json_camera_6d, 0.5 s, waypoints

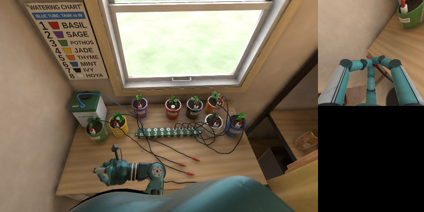R -243 268 631, -84 21 49, 54 39 75, 2, tips 0 -5 145, 10 6 150, -10 6 150. Base. Head -40 52. Camera 874, 0 -62 -78
{"arm": {"position": [-0.243, 0.268, 0.631], "rotation": [0.036, -0.896, 0.443, 0.536, 0.391, 0.748], "gripper": 0.002, "thumb": [0.000, -0.005, 0.145], "index": [0.010, 0.006, 0.150], "middle": [-0.010, 0.006, 0.150]}, "base": [0.000, 0.000, 0.000], "head": [-0.702, 0.900]}

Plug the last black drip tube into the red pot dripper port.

{"arm": {"position": [-0.171, 0.173, 0.575], "rotation": [0.168, -0.983, -0.078, 0.547, 0.027, 0.837], "gripper": 0.025, "thumb": [0.000, -0.005, 0.144], "index": [-0.026, -0.014, 0.115], "middle": [0.025, -0.013, 0.117]}, "base": [0.000, 0.000, 0.000], "head": [-0.700, 0.900]}
